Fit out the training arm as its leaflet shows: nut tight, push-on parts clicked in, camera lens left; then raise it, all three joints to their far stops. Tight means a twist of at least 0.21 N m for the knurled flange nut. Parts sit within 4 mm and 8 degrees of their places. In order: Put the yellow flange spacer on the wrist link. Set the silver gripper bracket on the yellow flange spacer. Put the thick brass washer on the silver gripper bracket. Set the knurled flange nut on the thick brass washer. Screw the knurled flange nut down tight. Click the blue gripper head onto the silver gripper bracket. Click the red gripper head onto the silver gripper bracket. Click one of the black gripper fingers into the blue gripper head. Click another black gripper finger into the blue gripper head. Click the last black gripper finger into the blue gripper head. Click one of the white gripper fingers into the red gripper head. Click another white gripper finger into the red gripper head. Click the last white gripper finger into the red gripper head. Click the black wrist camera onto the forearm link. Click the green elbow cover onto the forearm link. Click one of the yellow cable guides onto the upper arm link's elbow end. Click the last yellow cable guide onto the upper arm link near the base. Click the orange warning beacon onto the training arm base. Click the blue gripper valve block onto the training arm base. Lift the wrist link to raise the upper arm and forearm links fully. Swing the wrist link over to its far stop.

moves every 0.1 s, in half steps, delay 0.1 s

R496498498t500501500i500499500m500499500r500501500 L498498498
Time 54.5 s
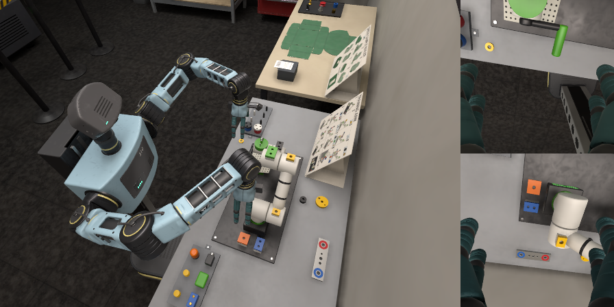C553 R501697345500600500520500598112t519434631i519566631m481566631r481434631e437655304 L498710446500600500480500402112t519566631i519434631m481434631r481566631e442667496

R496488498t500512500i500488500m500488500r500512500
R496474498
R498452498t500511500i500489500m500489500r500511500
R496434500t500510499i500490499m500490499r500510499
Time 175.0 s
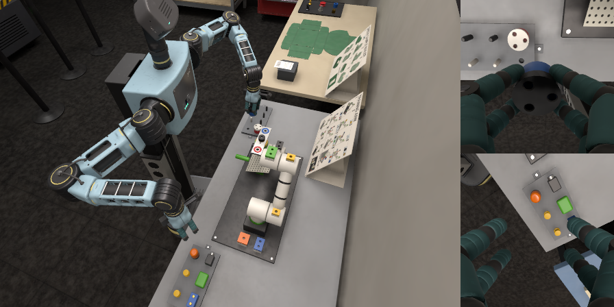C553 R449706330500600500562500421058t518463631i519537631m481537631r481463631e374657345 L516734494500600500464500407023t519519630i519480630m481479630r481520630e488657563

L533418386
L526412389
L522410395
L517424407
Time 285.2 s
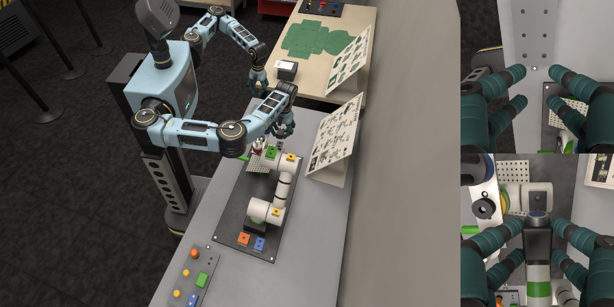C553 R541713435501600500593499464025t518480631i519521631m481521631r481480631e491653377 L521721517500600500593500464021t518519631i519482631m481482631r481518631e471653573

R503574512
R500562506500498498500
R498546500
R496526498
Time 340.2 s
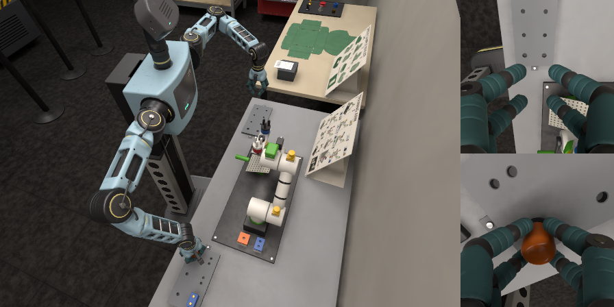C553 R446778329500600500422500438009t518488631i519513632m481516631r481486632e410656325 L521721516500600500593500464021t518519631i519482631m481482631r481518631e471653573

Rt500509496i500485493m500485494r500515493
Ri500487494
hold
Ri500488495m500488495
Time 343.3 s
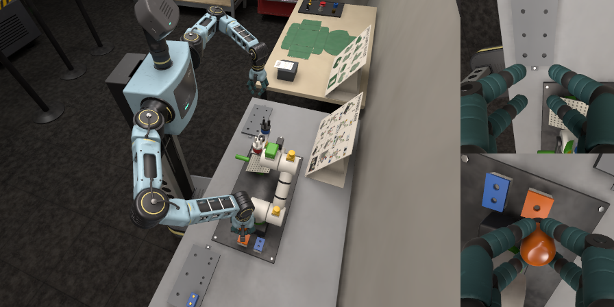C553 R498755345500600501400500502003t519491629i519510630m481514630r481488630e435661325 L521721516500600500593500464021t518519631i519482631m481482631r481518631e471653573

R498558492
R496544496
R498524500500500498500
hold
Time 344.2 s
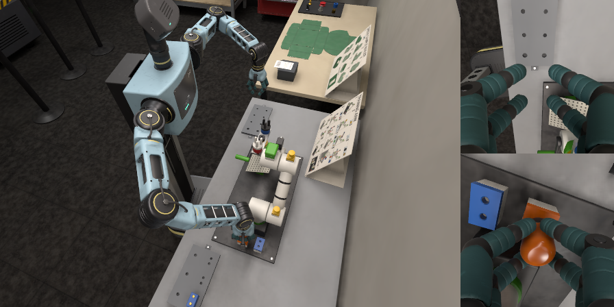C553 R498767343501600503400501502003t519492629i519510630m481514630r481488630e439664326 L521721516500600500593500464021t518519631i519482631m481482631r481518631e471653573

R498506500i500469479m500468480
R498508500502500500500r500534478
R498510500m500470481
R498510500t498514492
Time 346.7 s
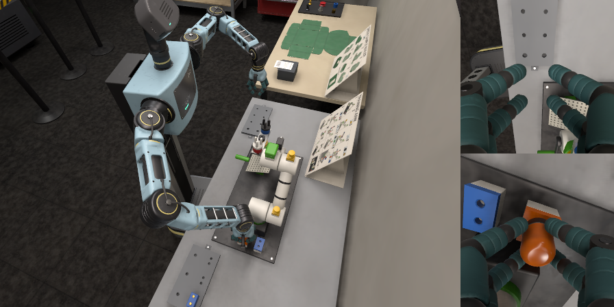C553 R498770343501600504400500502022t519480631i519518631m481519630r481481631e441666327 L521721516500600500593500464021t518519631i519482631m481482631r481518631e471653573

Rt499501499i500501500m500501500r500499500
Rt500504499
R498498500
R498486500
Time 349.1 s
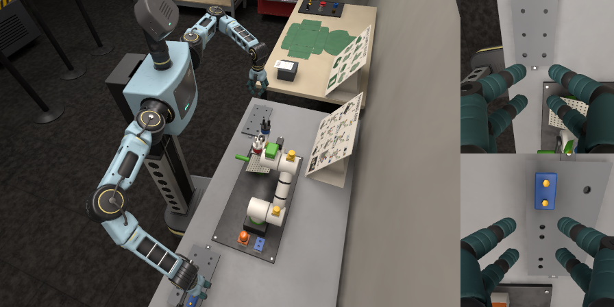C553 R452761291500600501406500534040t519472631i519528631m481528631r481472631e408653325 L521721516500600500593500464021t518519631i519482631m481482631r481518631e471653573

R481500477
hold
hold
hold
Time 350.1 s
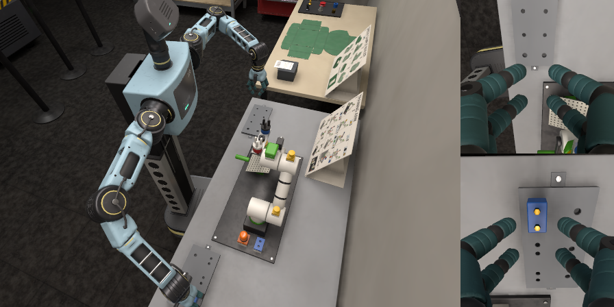C553 R448761285500600500407500536040t519472631i519528631m481528631r481472631e409654325 L521721516500600500593500464021t518519631i519482631m481482631r481518631e471653573

hold
R498528500
R498556500
R498580500
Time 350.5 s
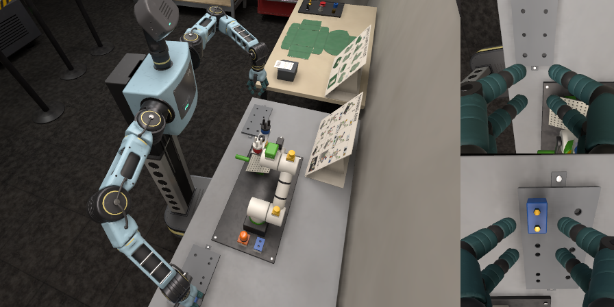C553 R448764285500600500407500536040t519472631i519528631m481528631r481472631e409654325 L521721516500600500593500464021t518519631i519482631m481482631r481518631e471653573

R500586500498500500500
R498574500
R498556502
R498530502
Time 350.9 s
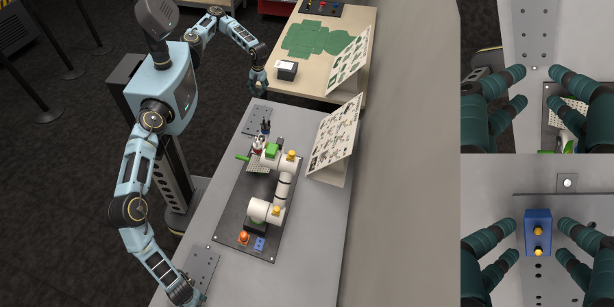C553 R448777285500600500407500536040t519472631i519528631m481528631r481472631e419662324 L521721516500600500593500464021t518519631i519482631m481482631r481518631e471653573

R498514502
hold
Rt500506500i500493500m500494500r500506500
Rt500512500i500487500m500488500r500512500
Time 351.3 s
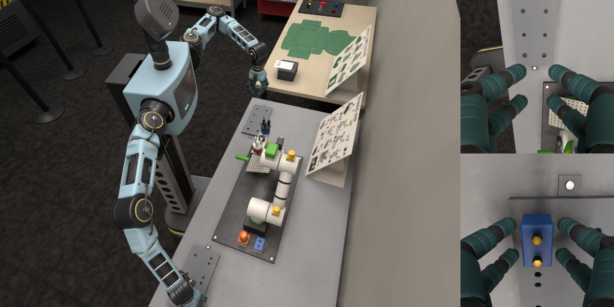C553 R448780285500600500407500536040t519472631i519528631m481528631r481472631e422665325 L521721516500600500593500464021t518519631i519482631m481482631r481518631e471653573

Rm500488500r500512500
Rt500511500i500494500m500489500r500512500
Rt500502499i500493497m500495498r500504498
Rt500506497i500486494m500489495r500510496
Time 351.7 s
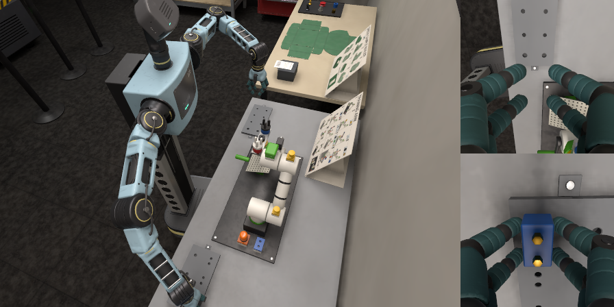C553 R448780285500600500407500536026t519480632i519522633m481521633r481479632e422665325 L521721516500600500593500464021t518519631i519482631m481482631r481518631e471653573

Rt500509495i500480491m500483492r500515493
Ri500482493
Ri500484494m500485494
Rm500486495
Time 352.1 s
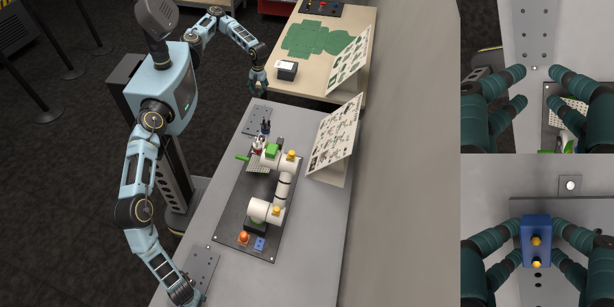C553 R448780285500600500407500536025t519479631i519520631m481520631r481479631e422665325 L521721516500600500593500464021t518519631i519482631m481482631r481518631e471653573

hold
hold
R498482502 L493504484500492502500t500508500i500492500m500492500r500508500
R500468502 L488506465502482506500
R506456508 L481510443501472510500
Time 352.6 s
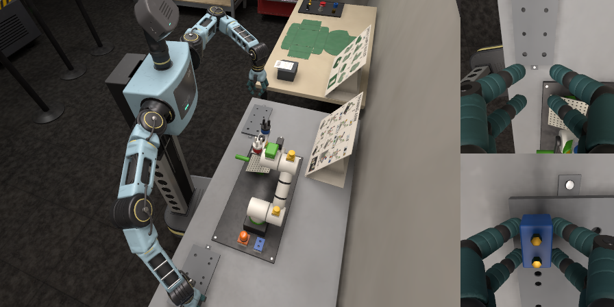C553 R448779285500600500407500536025t519479631i519520631m481520631r481479631e422664325 L521722515500600501594501466027t518522631i519479631m481479631r481521631e471654572

R515454515 L478512429503464512500i500497500m500497500
R538452536 L474514422501458512500
R563454558 L472516422501456514500
R584454575 L472516426499456514500
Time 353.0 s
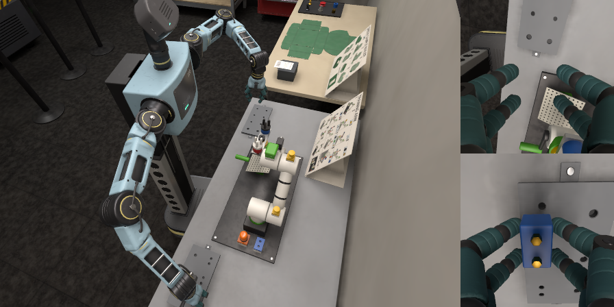C553 R452772288500600499407500536025t519479630i519520631m481520631r481479631e417659324 L517724503493600502599507486036t518526631i519474631m481474631r481526631e481655568

R597456584 L474514430499456516500
R605458586 L474514432497456516500
R607462588 L474514434497456516500
R607464586 L474514434495456514500e536510468
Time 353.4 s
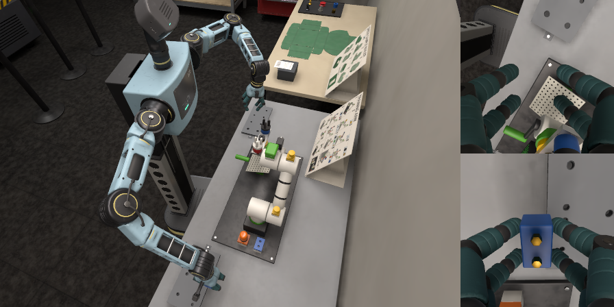C553 R468765302500600499407500536025t519479630i519520631m481520631r481479631e416657324 L513726491484599499598516512036t518527631i519474631m481474631r481526631e490658561

R607464584 L474514436495454514500
R612466582e564508500 L474514436493454514500
R612468582e578504502 L473514438493456514500
R612468582e584506507 L473516438491456514500
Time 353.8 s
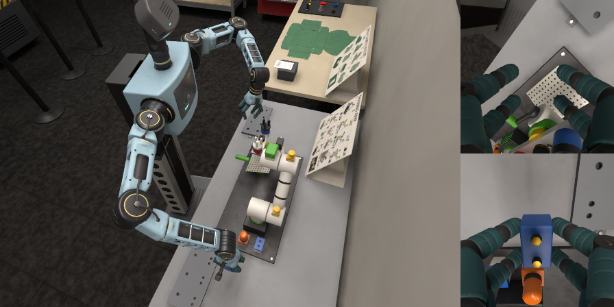C553 R487759316500600500407500536025t519479630i519520631m481520631r481479631e423659324 L508729479477597491590524537036t518527631i519474631m481474631r481526631e496660556

R609468584 L473516438491456514500
R605472590 L473518438489456511500
R599474594502500498500 L471518438489456511500
R583480589 L474518436487456511500
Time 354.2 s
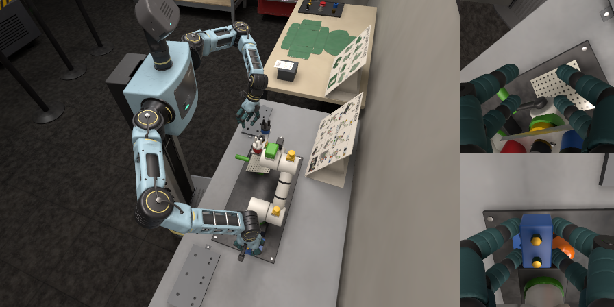C553 R505755330499600499407500536025t519479630i519520631m481520631r481479631e438660325 L504732468474595481576533557036t518527631i519474631m481474631r481526631e499664552

R564484576 L474520434487454511500
R537490550 L478522431487454509500
L480526429486454507500
L484530425486456507500
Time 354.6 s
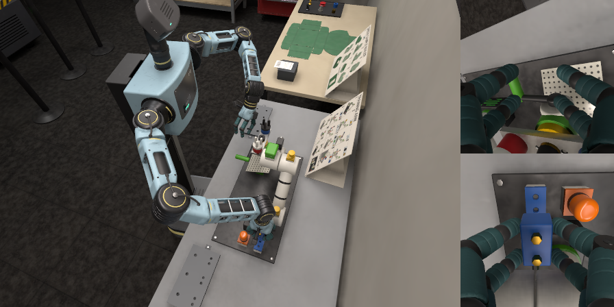C553 R516752341500600500407500536025t519479630i519520631m481520631r481479631e448661328 L500735457474591469556541572036t518527631i519474631m481474631r481526631e501668548

R500498502 L488532425486458507500
L496532432488462505500e512530465
L503528442490470503500
L504520464492482500500
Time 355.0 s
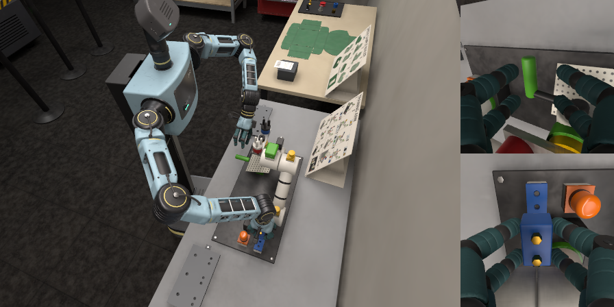C553 R516752341500600500407500536025t519479630i519520631m481520631r481479631e449662329 L499741444479588457536548580036t518527631i519474631m481474631r481526631e503674543

hold
L500502496
hold
hold
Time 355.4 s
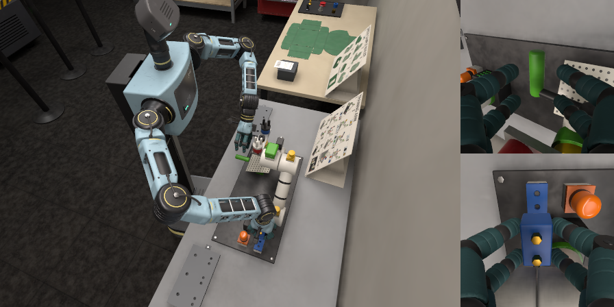C553 R516752341500600500407500536025t519479630i519520631m481520631r481479631e449662329 L499743440482587454532550581036t518527631i519474631m481474631r481526631e504676540

hold
R493520490
R489542479
R487562475
R489570481
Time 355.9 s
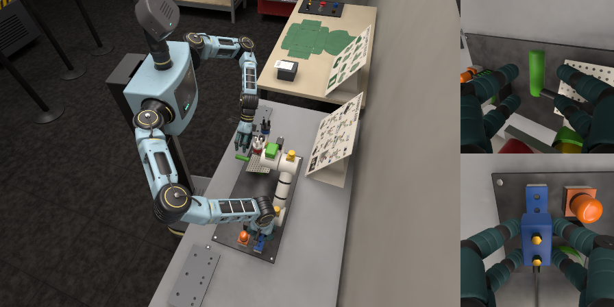C553 R515755340500600501407500536025t519479630i519520631m481520631r481479631e449663329 L499743440482587454532550581036t518527631i519474631m481474631r481526631e504676540

R493562490498500500500
R496546496
R498524500
R498510502
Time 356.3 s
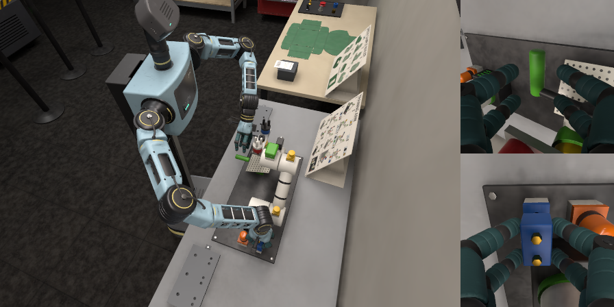C553 R514766337500600500407500536025t519479630i519520631m481520631r481479631e451667331 L499743440482587454532550581036t518527631i519474631m481474631r481526631e504676540

hold
hold
hold
Rt500513495i500481492m500482493r500520492
Rt500521492i500470485m500471486r500531485
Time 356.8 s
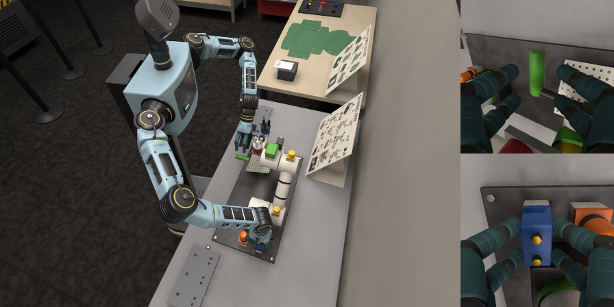C553 R514768337500600500407500536025t519479630i519520631m481520631r481479631e452668331 L499743440482587454532550581036t518527631i519474631m481474631r481526631e504676540

R500500502t500524490i500465481m500466482r500535481
R500504502t500524489i500464480m500466481r500535480
R500508502502500498500
R498510502m500465481
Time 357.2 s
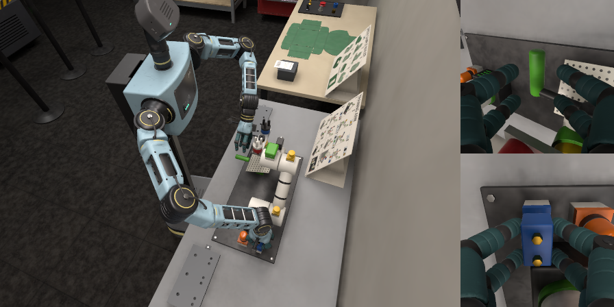C553 R514768337500600500407500536023t519480630i519520631m481520631r481480631e452668332 L499743440482587454532550581036t518527631i519474631m481474631r481526631e504676540

R498510502
R498510502500500500500
R498514504
R500512502
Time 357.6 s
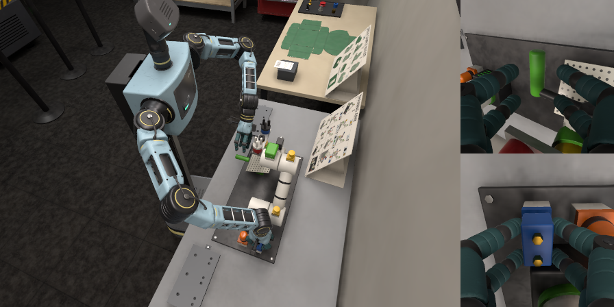C553 R514770337501600501407500536023t519480630i519520631m481520631r481480630e452669332 L499743440482587454532550581036t518527631i519474631m481474631r481526631e504676540

R498512504
R498516504
R498518504
R498518504
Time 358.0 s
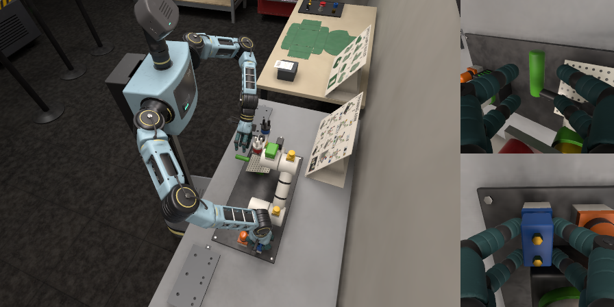C553 R514771337501600501407500536023t519480630i519520631m481520631r481480630e453670333 L499743440482587454532550581036t518527631i519474631m481474631r481526631e504676540

hold
R500500502
hold
R500500502
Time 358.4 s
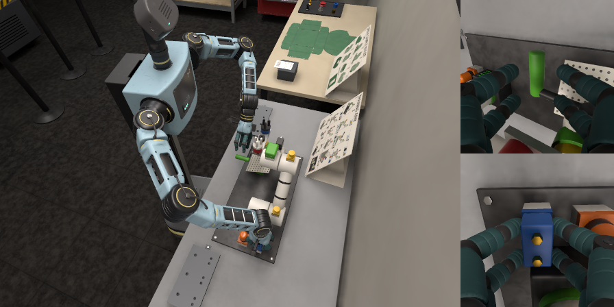C553 R514771337500600501407500536023t519480630i519520631m481520630r481480630e453670333 L499743440482587454532550581036t518527631i519474631m481474631r481526631e504676540

hold
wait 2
R498500504t500513495i500478491m500479491r500520492
R498498504t500501500i500498500m500498500r500502500
Rt500498500i500502500m500502500r500498500
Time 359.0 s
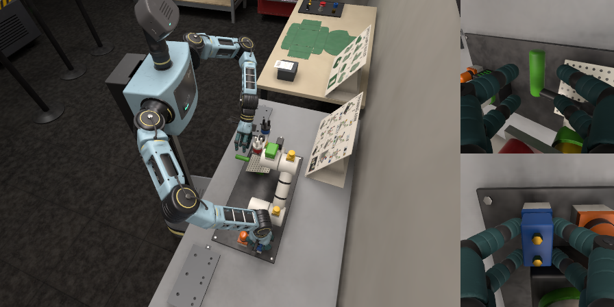C553 R514771337500600501407500536023t519480630i519520631m481520630r481480630e453670332 L499743440482587454532550581036t518527631i519474631m481474631r481526631e504676540

Rt500497500i500504500m500504500r500497500
Rt500495500i500507500m500506500r500495500
Rt500494501i500507500m500507500r500494500
Rt500496501i500505500m500505500
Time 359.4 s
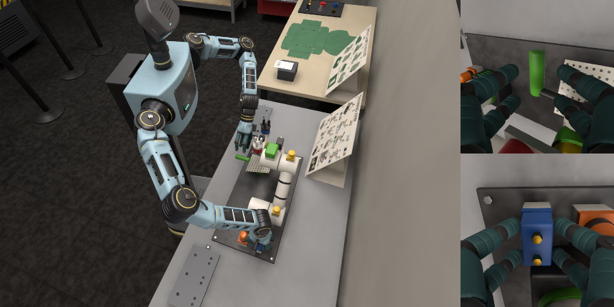C553 R514771337500600501407500536031t519476630i519524631m481524631r481477631e453670332 L499743440482587454532550581036t518527631i519474631m481474631r481526631e504676540

Ri500502500r500497500
hold
R500496502 L498504500
R500482502 L493522490
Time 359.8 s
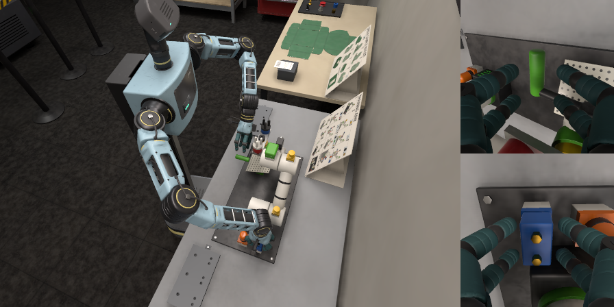C553 R514771337500600501407500536040t519472631i519528631m481528631r481472631e453670332 L499743440482587454532550581036t518527631i519474631m481474631r481526631e504676540

R498468502 L487546477
R498454502 L482562467
R494444500 L482568463500498500500t500495500i500505500m500505500r500495500
R476440501 L484560469
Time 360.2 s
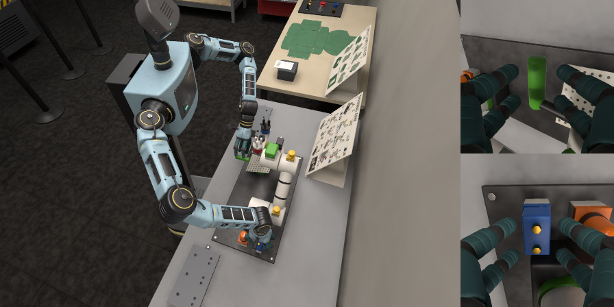C553 R514766337501600501407501536040t519472631i519528631m481528631r481472631e451668331 L498750436482587454532550581036t518526631i519474631m481474631r481526631e504680536

R450438499 L487544477t500495500r500495500
R418438499 L491524487t500495500i500504500m500505500r500495500
R394440498 Lt500495500i500504500m500505500r500495500
R378444495 Lt500495500i500504500m500505500r500495500
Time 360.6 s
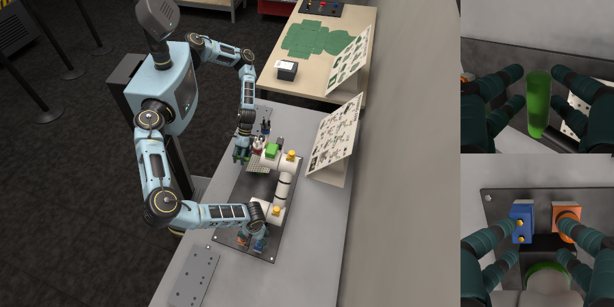C553 R506755337501600500407501536040t519472631i519528631m481528631r481472631e442662327 L496757432482587454531550581024t518520631i519480631m481480631r481520631e504685531

R370450495 Lt500495500i500504500m500505500r500495500
R366456494 L500500502t500495500i500504500m500505500r500495500
R364462494 Lt500495500i500504500m500505500r500495500
R362466494 Lt500495500i500504500m500505500r500495500
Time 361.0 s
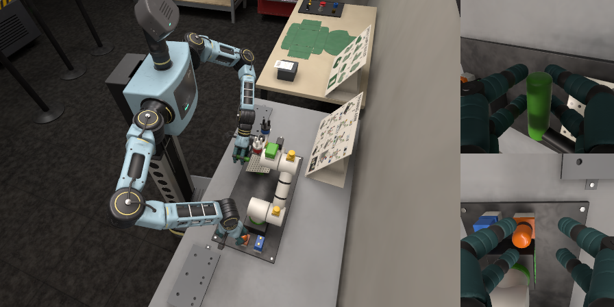C553 R485747335502600500407501536040t519472631i519528631m481528631r481472631e420656324 L496758432482587454531550581014t518514631i519484631m481486631r481515631e504685530

R360468494e366470534 Lt500495500i500504500m500505500r500495500
R360472494 Lt500495500i500504500m500505500r500495500
R360474494 Lt500497500i500504500m500505500r500495500
R360474494 Lt500501500i500499500m500505500r500495500
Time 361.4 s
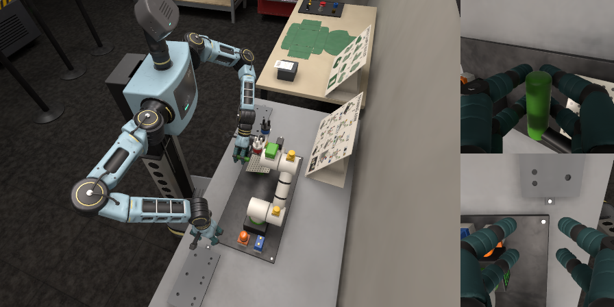C553 R462742334501600500407501536040t519472631i519528631m481528631r481472631e397650329 L496758432482587454531550581005t518509631i519488631m481491631r481510631e504685530

R364474494e389454584 Lt500496498i500504499m500504498r500495498
R380474493e407456583 Lt500488494i500515493m500515492r500484491
R400478496e430464574 Lt500480489i500526485m500525484r500474483
R436484498 Lt500480489i500526484m500528482r500471481
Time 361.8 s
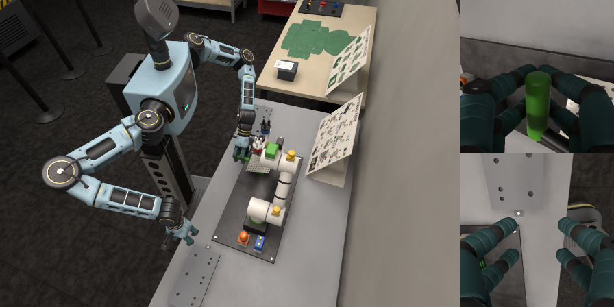C553 R440738333501600500407501536040t519472631i519528631m481528631r481472631e377643342 L496758432482587454531550581000t518507630i519493629m481494630r481507630e504685530

Lr500473482
R488496501 Lm500526483r500474483
hold
Lt500483491
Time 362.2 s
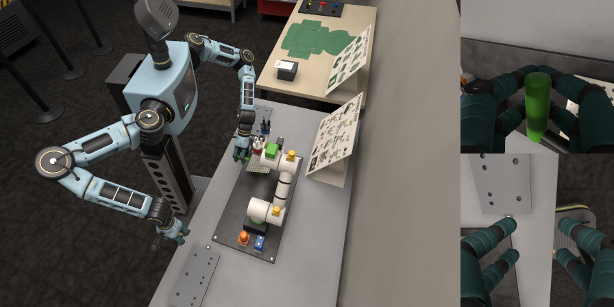C553 R435736332501600501407500536040t519472631i519528631m481528631r481472631e372640349 L496758432482587454531550581000t518505629i519494629m481495630r481506630e504686530

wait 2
L498468500498500502500
L498440498496500502500e511474511
L496412496
L494400492496500502500r500473482
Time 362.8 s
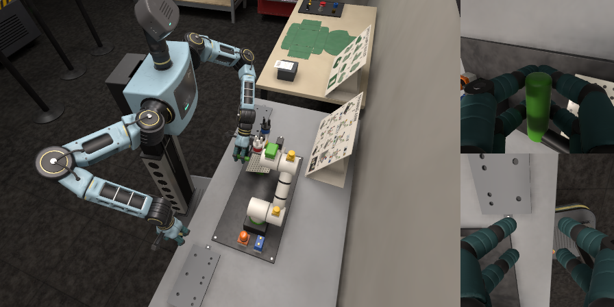C553 R435737332500600501407500536040t519472631i519528631m481528631r481472631e372640349 L496755432482586453531551580000t518506630i519495628m481496630r481506630e504685531

L494384492496500502500
L493384488494500502500
L491388483
L489396479494500502500e517468489
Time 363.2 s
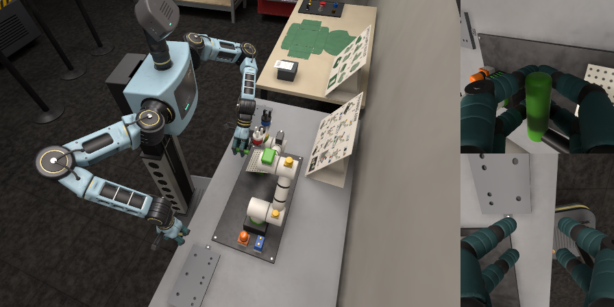C553 R435736332500600501407500536040t519472631i519528631m481528631r481472631e372640349 L495739430481585451530553579000t518506630i519495629m481496630r481506630e506679533

L489398477e519468481
L487400475494500502500e519466477
L486402471494500502500e520468471
L486404469494500502500e520470469
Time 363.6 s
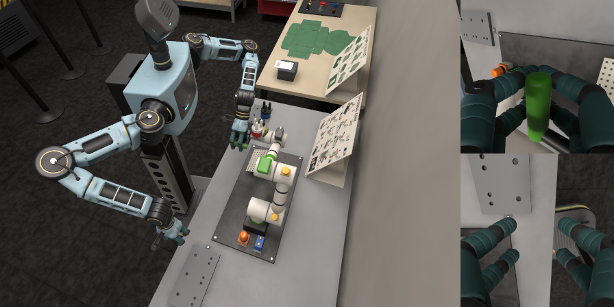C553 R435736332500600501407500536040t519472631i519528631m481528631r481472631e372640349 L493724426480583448530555578000t518506630i519495629m481496630r481506630e509674531

L486406469494500502500e518472465
L486406467494500502500e518470463
L484406467494500502500e512490457
L484404467494502502500e497548444
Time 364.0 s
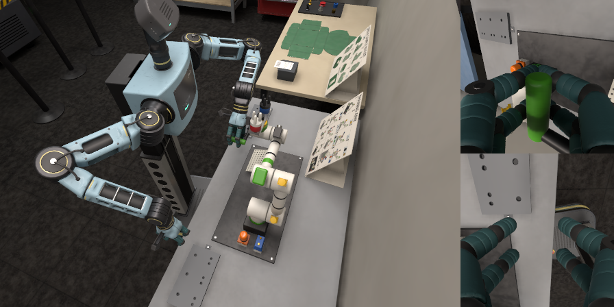C553 R435737332500600501407500536040t519472631i519528631m481528631r481472631e372640349 L491711420479582446529558576000t518506630i519495629m481496630r481506630e512670525

L484404469e478600425
L486406469494500502500e461618404
L488406471490498505500e459598404
L484408465486496507500t500481489e463570406
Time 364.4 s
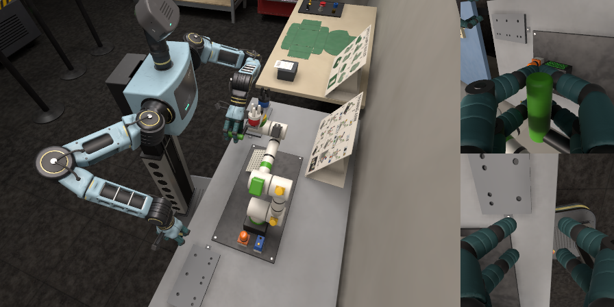C553 R435736332500600501407500536040t519472631i519528631m481528631r481472631e372640349 L489696414478580444530560574000t518506630i519496628m481497629r481507630e510681514

L482410459482498507500e469546416
L481410455480498507500e474530422
L482408461477500509500e476522429
L486406471477500509500e480514435
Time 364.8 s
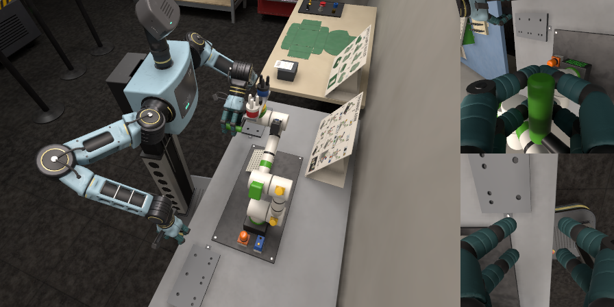C553 R435736333500600500407500536040t519472631i519528631m481528631r481472631e372640349 L487679410475572436526569568000t518507630i519497628m481497629r481507630e504691501

L491404489477500509500e483508447
L496406502477500509500e490504463
L503414522477500509500e495502484
L510420541478500507500
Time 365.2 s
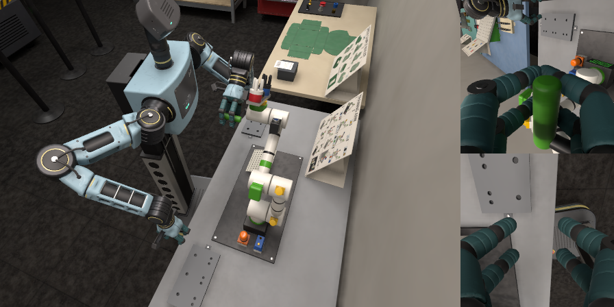C553 R435736333500600500407500536040t519472631i519528631m481528631r481472631e372640349 L487665408471561426522579557000t518508630i519498628m481498629r481508630e501693492

L517432559478500507500
L522444571480500507500
L525450582480500507500
L527462584484500505500
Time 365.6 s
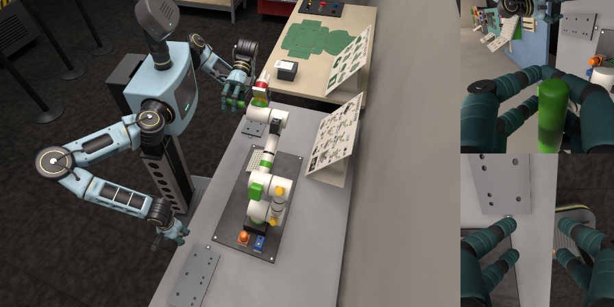C553 R434737332500600501407500536040t519472631i519528631m481528631r481472631e372640349 L490655415469548418517588545000t518508630i519498628m481498629r481508630e499696494

L520476567490500503500
hold
hold
L508482537
